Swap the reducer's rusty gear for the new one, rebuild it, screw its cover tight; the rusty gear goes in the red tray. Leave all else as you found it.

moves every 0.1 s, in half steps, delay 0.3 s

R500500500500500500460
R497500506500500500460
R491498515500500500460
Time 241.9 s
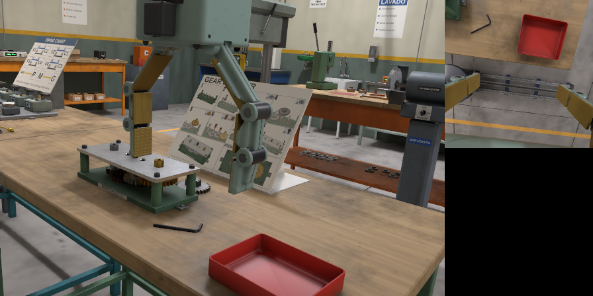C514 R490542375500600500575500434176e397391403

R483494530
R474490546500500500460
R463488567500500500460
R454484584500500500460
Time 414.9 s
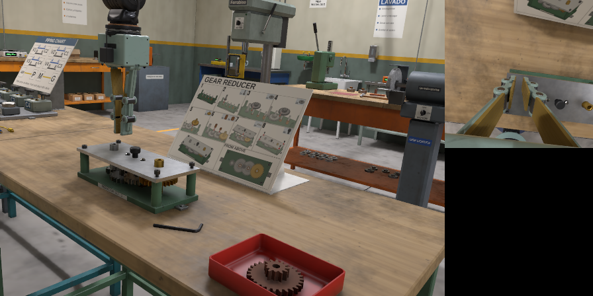C514 R439558515500600500575500434017e388386455

R578502432
R578502432
R579500430
R580500430
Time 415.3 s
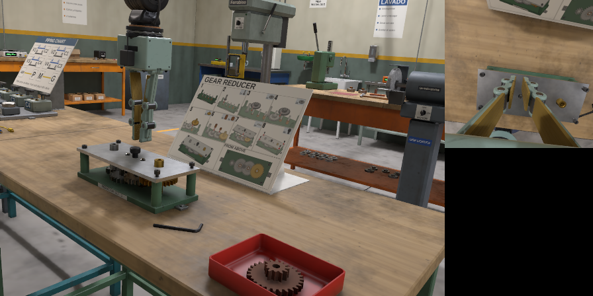C514 R455559501499600501575502434017e398386447

R578502432
R574502435
R564502446
R550502458
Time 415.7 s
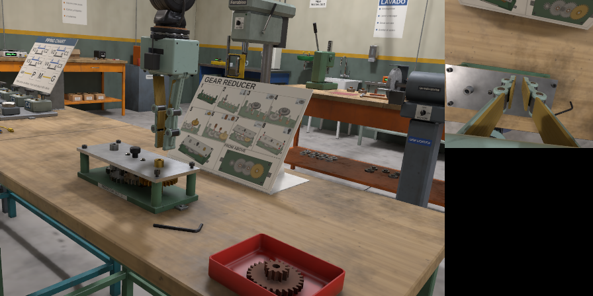C514 R473559486499600501575502434017e407388440

R531502475
R514506486
R505518495
R502528498
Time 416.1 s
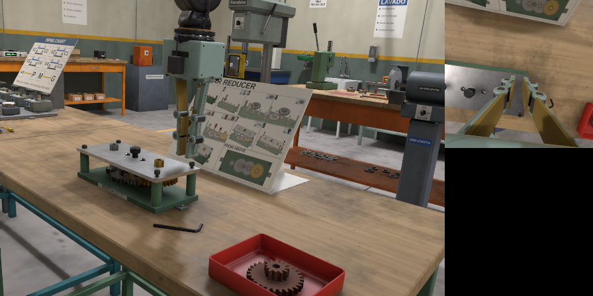C514 R485559475499600501575502434017e413390435

R500524500
R500516502
hold
hold
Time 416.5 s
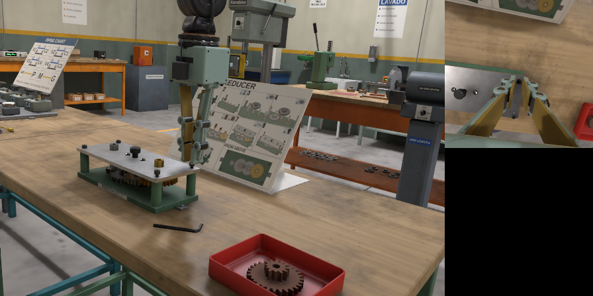C514 R486564474500600500575501434017e416392437

hold
R500500500
R498500498
R490500488
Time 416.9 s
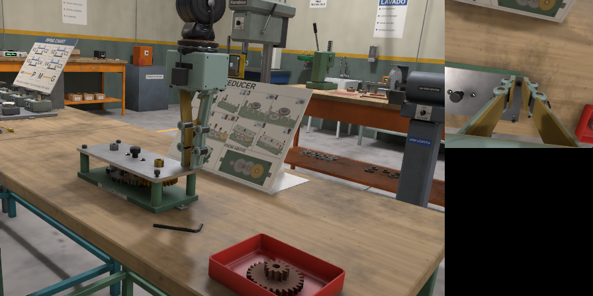C514 R486565474500600500575500434017e416393437

R485500479
R498500486
R518500499
R531500521
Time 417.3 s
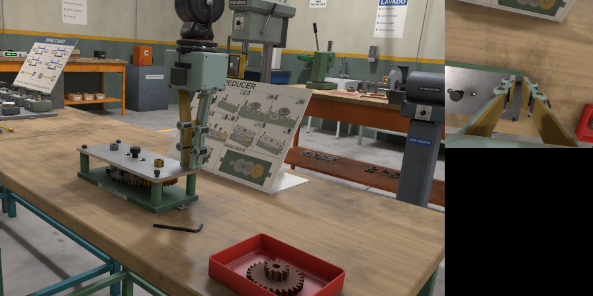C514 R485565472500600500575500434017e415392436

R533500534
R519500534
R497500520
R472500495
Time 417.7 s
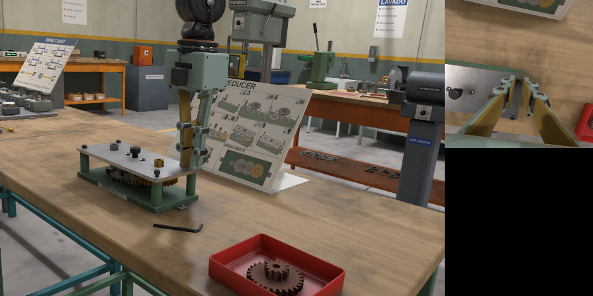C514 R488565474499600500575501434018e418394438

R464500474
R465500464
R481500466
R505500483
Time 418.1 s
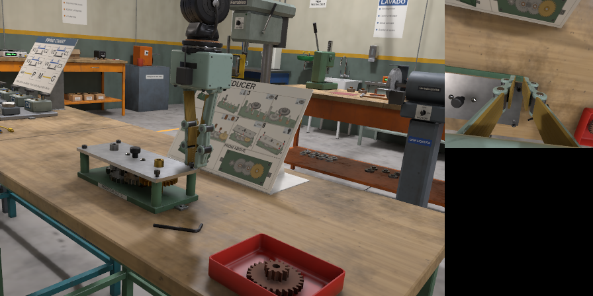C514 R487565475501600500575499434019e415392438

R528500503
R536502526
R536500538
R517500533
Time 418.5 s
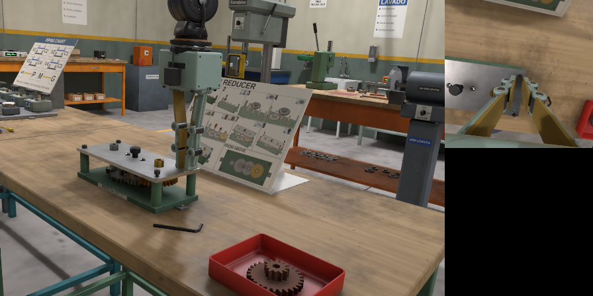C514 R484565470500600501575500434018e415392435

R495500519
R472500495
R463500476
R465500464
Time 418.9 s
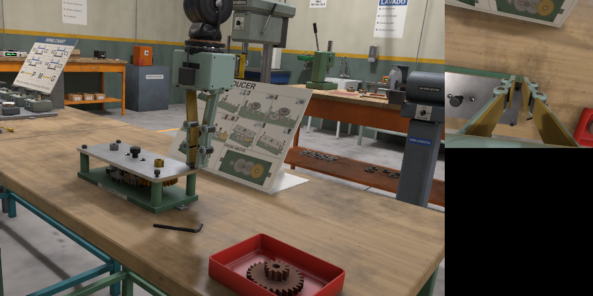C514 R489565477499600500575501434017e418394439

R481500466
R505500483
R528500503
R534502526
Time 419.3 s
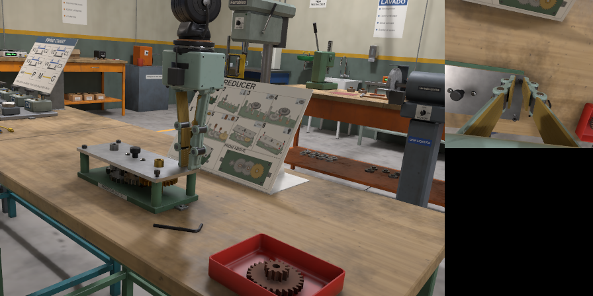C514 R484565471501600500575499434017e414391435

R536500538
R519500534
R495500519
R472500495
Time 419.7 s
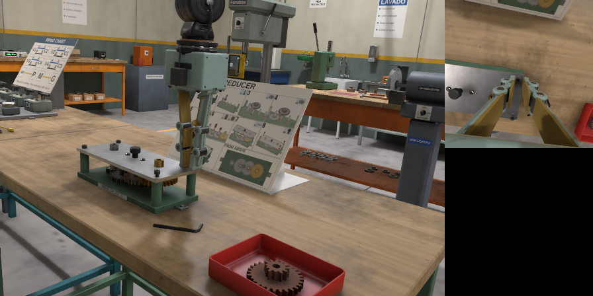C514 R488565474499600500576501434018e418394438

R464500474
R465500464
R481500466
R505498483
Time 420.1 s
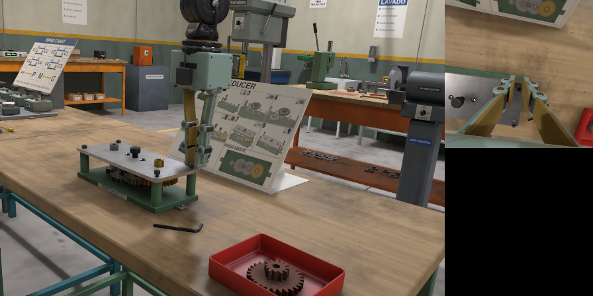C514 R487565475501600500575499434019e415392438

R528498503
R536502526
R534502538
R519502534
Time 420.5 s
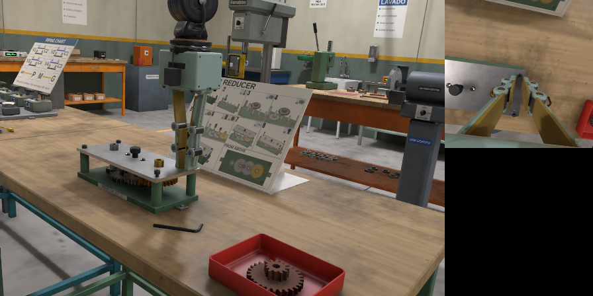C514 R484565470501600501575500434018e415392435

R495504519
R472502495
R463498476
R465498464
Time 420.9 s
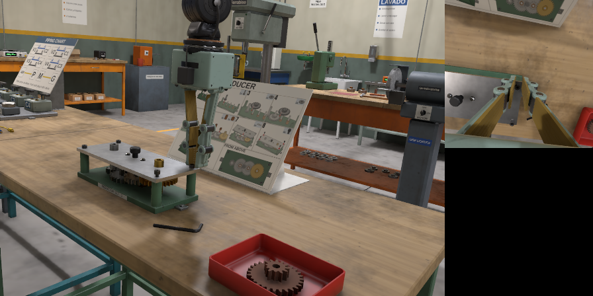C514 R489565477499600500575500434017e418394439

R480498464
R505498481
R528498505
R534502528
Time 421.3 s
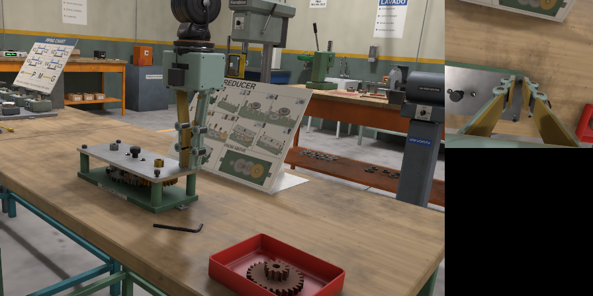C514 R484565472501600500575499434018e414391435

R534502538
R519502534
R495502519
R472500495
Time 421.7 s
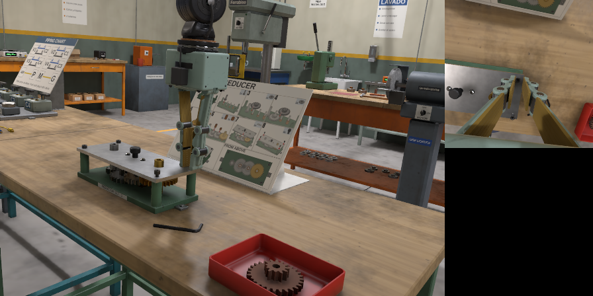C514 R488565474498600500576501434018e418394438

R464498474
R467500464
R480502464
R501500480
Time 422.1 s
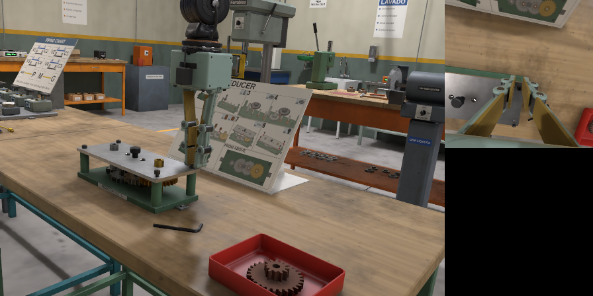C514 R487565476501600500575499434019e416393438

R530502503
R536502526
R534502538
R518504535
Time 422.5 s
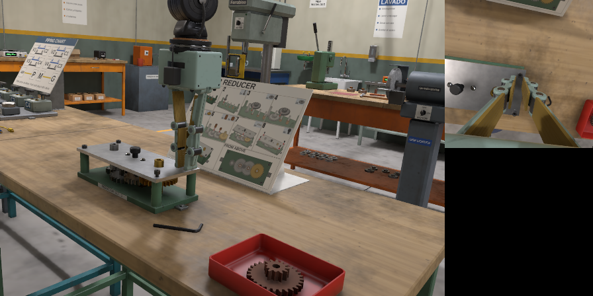C514 R485565470500600501575500434018e416392435

R495502519
R472498495
R464498474
R465500464
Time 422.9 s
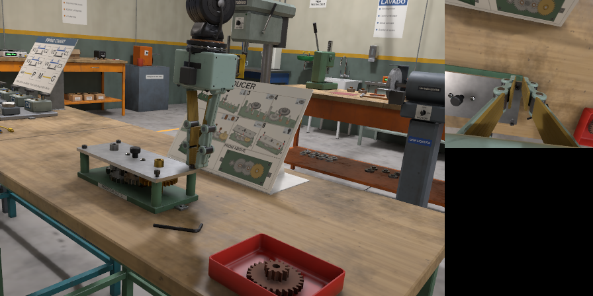C514 R489565477498600499575501434017e418395439

R478500462
R503502480
R528500503
R536502528
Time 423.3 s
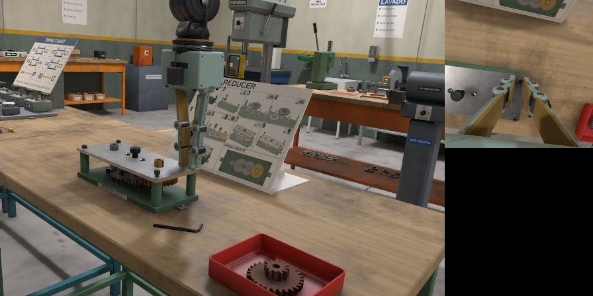C514 R484565472502600500575499434017e414391435

R536500538
R520502536
R495500519
R472500495
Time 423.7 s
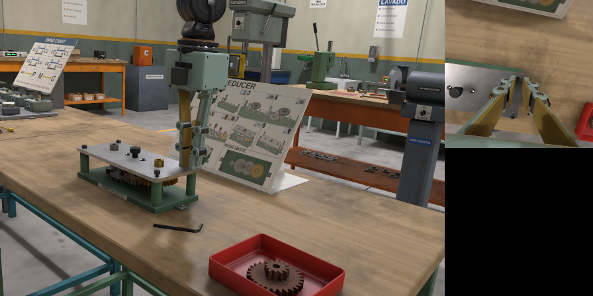C514 R488565474498600500575502434018e418394438

R463500476
R469500466
R481500470
R505502495
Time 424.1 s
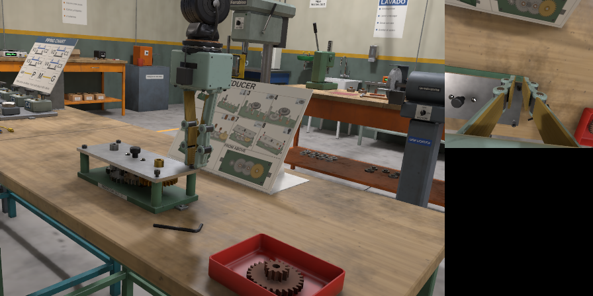C514 R487565476500600500575500434019e415392438

R518502515
R516500515
hold
hold
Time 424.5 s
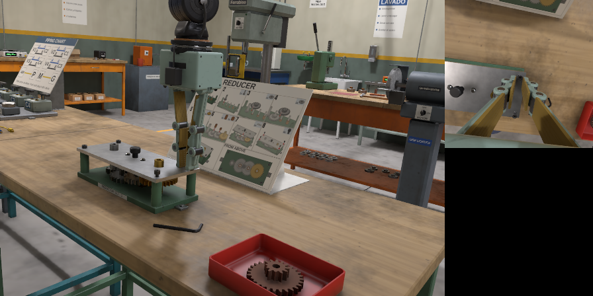C514 R485565472501600501575500434017e415392437

hold
R500484500
R498470500
R495466495
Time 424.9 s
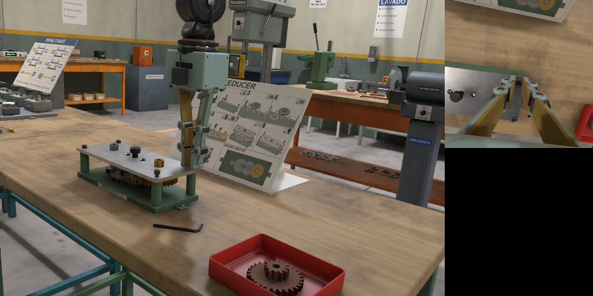C514 R486565474500600500575500434017e416393437

R489476490
R478490476
R466498460
R453502443
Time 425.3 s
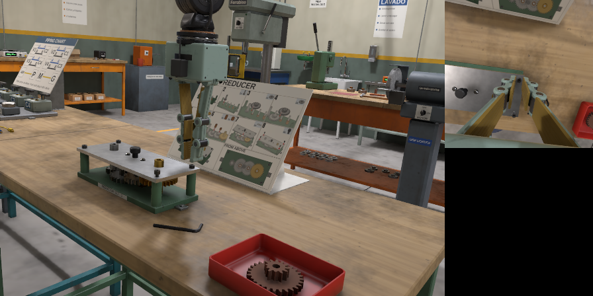C514 R486559473500600500575500434017e412389435

R444504436
R447502441
R459502455
R474504471
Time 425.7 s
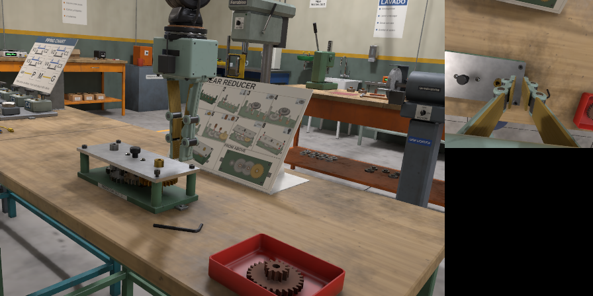C514 R477559463501600501575500434017e406384428

R488508484
R497518495
R498526500
R500524500
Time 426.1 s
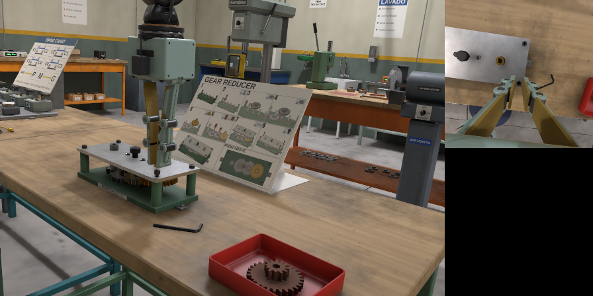C514 R469560454501600501575500434017e402382424

R500516500
R500508500
hold
hold
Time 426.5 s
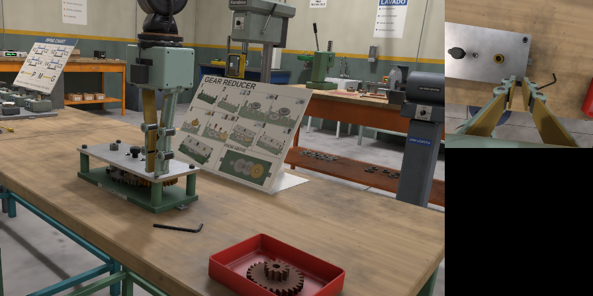C514 R469564454500600500575500434017e406384426

hold
R490500488
R483500479
R498498486
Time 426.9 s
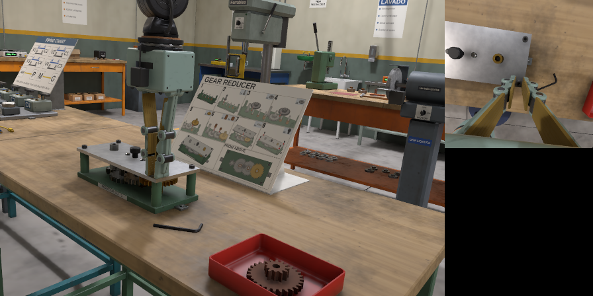C514 R469565454500600500575500434017e406384426

R520500501
R531502521
R535500534
R519500534
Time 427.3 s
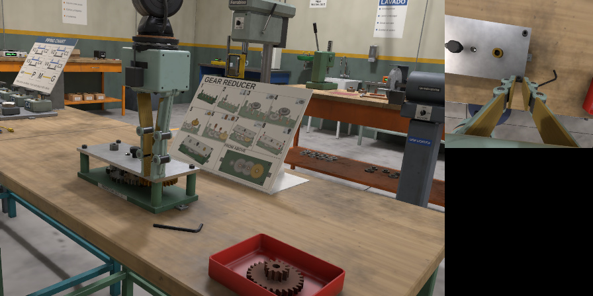C514 R468565452500600500575501434019e406384425

R495500519
R472500495
R464500474
R465500464
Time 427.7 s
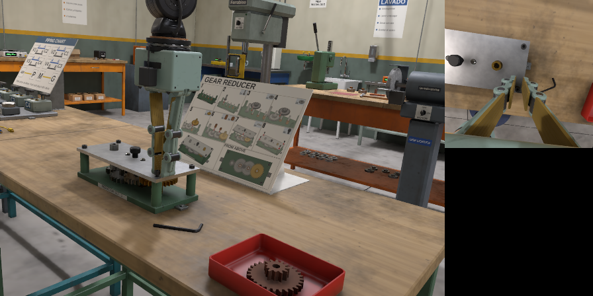C514 R471565458499600500575500434018e408386428

R481500466
R505500483
R528500505
R536502526
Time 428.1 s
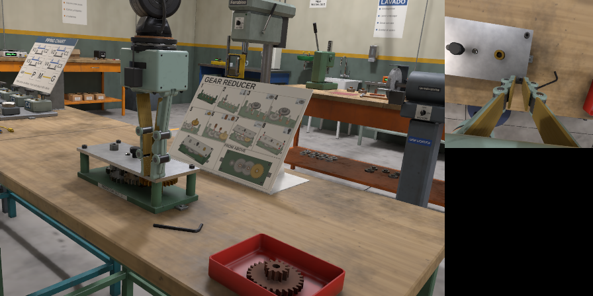C514 R466565451501600500575499434017e404383425

R536500538
R519500534
R495498519
R473498493
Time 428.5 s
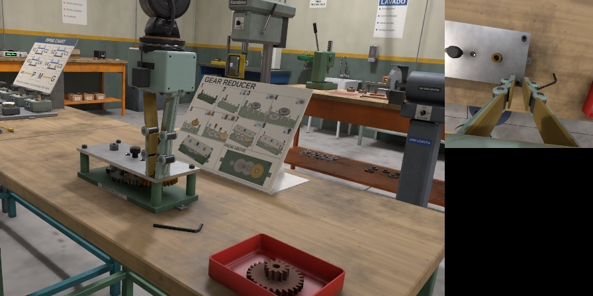C514 R471565456499600500575501434018e408385427

R464500474
R465500464
R479500466
R505500483
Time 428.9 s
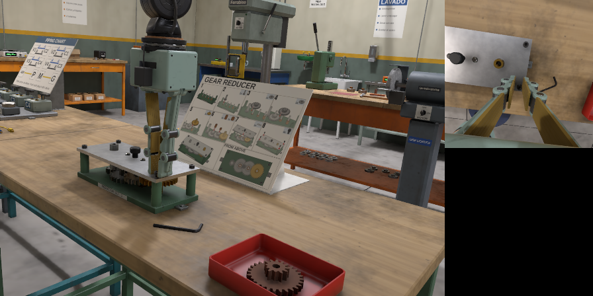C514 R469565455501600500575499434019e406384427

R528500505
R536502526
R536500538
R519500534
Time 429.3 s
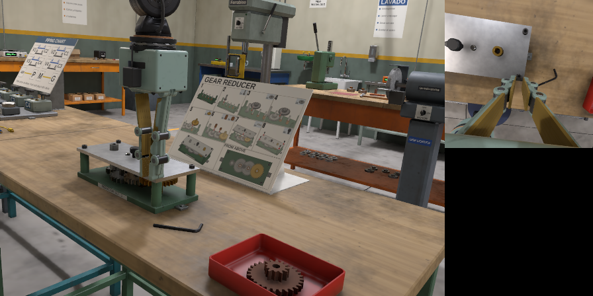C514 R468565451500600501575501434018e406384425

R495500519
R472500495
R464500474
R465500464
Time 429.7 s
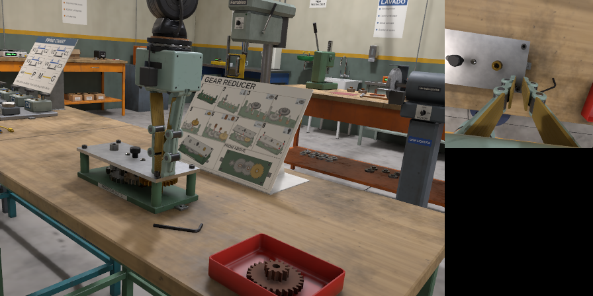C514 R471565458499600500575500434018e408386429

R481500466
R505498483
R528498503
R534502526
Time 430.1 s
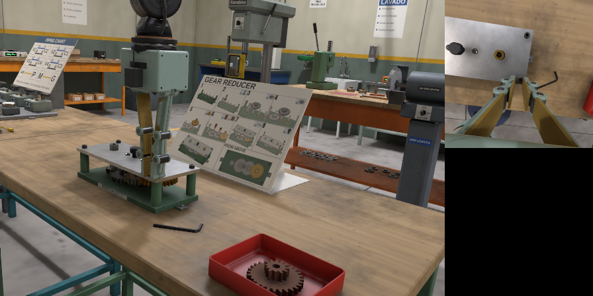C514 R466565451501600500575499434017e404383425

R536502538
R519504534
R497502520
R472502495
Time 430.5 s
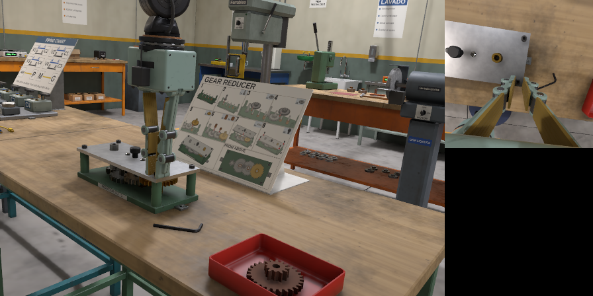C514 R471565455499600500575501434017e408385427

R463500476
R466502462
R480502464
R503502480
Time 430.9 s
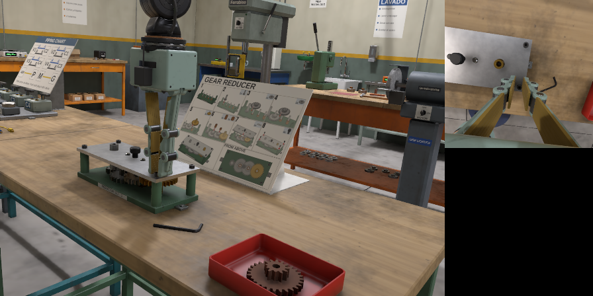C514 R469565455501600500575499434019e405384427

R528502505
R534502528
R536502538
R519502534
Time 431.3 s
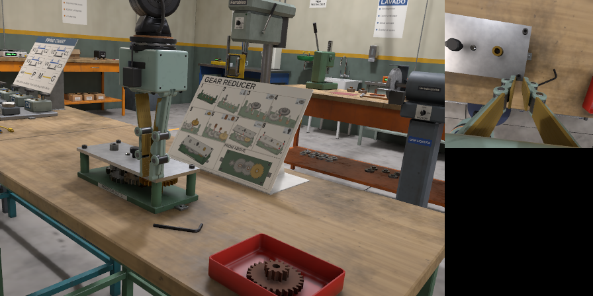C514 R468565451500600501575500434018e406383425

R495502519
R474502496
R464500474
R466502462
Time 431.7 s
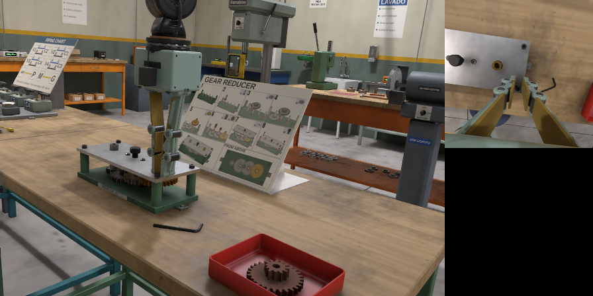C514 R471565458499600500575500434018e408386428

R480500464
R503502480
R526500504
R536502528
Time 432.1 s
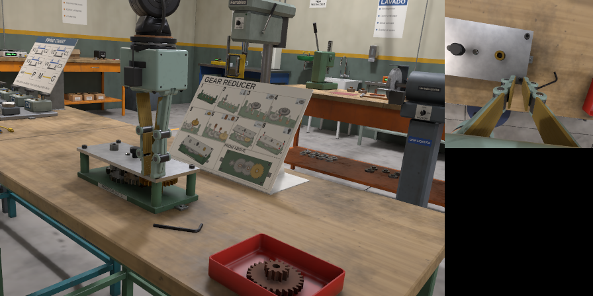C514 R466565451503600501576499434017e404382424

R536502538
R519502534
R496502522
R474502496
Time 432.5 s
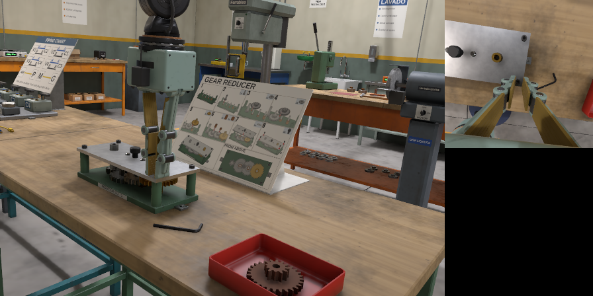C514 R471565455500600501575500434018e407385427

R464500474
R464502462
R478502462
R503502480
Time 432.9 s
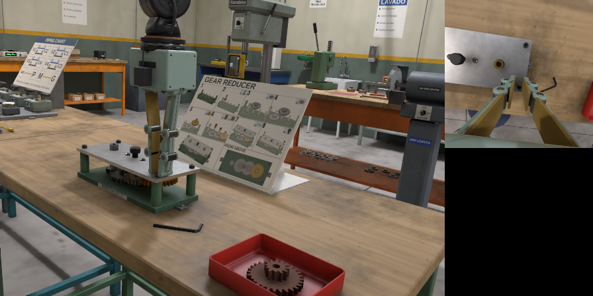C514 R469565455501600500575499434018e405384427

R526500504
R534500526
R536502538
R520502536
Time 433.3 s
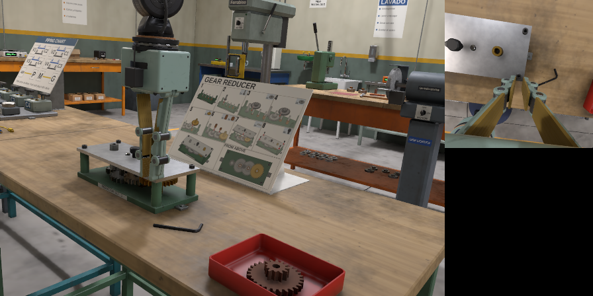C514 R468565451499600500575501434018e406384425

R495502519
R474500496
R465500476
R469502466
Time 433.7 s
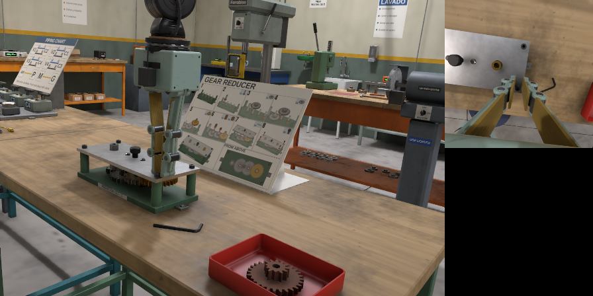C514 R471565457500600500575500434017e408385428

R481502470
R503502492
R516500513
R515502517
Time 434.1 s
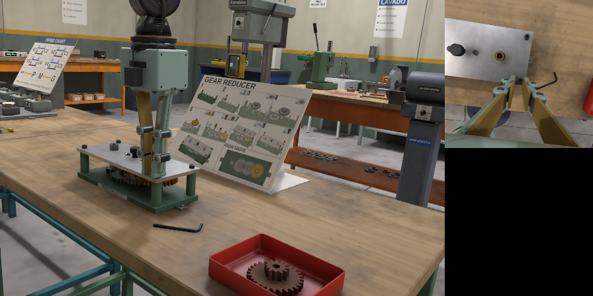C514 R467565452502600501575499434017e404383425

hold
hold
hold
R500486500
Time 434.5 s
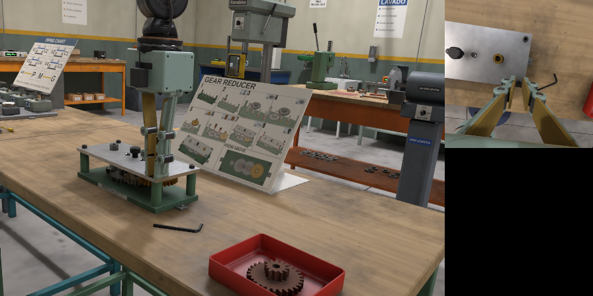C514 R469565454500600500575500434017e406384427

R500470500
R500452498
R502450498500498500500
R503464496500488500500
